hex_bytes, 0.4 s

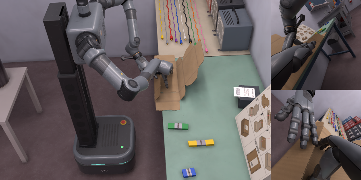R 98 1366 1490, 12 99 2, 3 -3 100, 96, tips 16 -14 121, 29 106 123, 6 108 124, -18 107 121. L -30 1389 1546, 21 94 -28, -56 35 75, 28, tips 59 -103 74, 33 -142 97, 6 -153 101, -23 -151 88. Base. Camera 2181, -5 69 72, 100 7 0

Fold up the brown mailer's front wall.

8008008008008008000F680080080080080080080080080080080080081380E7F980D8017FEB6780080080080080080080080080080284D84A800800800
